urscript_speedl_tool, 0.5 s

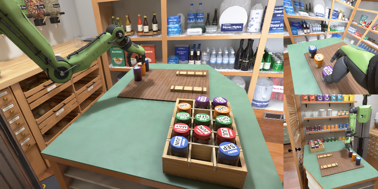R -51 284 920, -10 94 33, 95 0 31, 34, tips 15 13 124, 15 81 125, 7 43 74, -10 40 66. Base. Camera 1293, -4 46 89, 100 8 0

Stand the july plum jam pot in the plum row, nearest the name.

speedl(in_tool([-0.023, 0.000, 0.065, 0.00, 0.00, 0.00]), a=5)
rq_move(163)
set_thumb([0.000, 0.000, 0.000])
set_index([0.000, 0.000, 0.000])
set_middle([0.000, 0.000, 0.000])
set_ring([0.000, 0.000, 0.000])
set_base([0.000, 0.000, 0.000])
